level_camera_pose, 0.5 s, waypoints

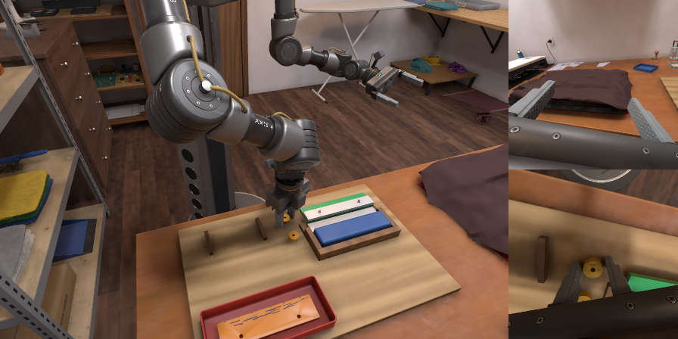R 81 585 502, 0 100 0, 73 0 68, 36. L 497 396 871, 59 7 -81, -77 37 -52, 110. Base. Camera 1364, 0 64 77, 100 0 0
R520646375500600500573500568036 L624599468559507419423537448110 B500500500

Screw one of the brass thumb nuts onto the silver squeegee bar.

R520644375500600500567500574014
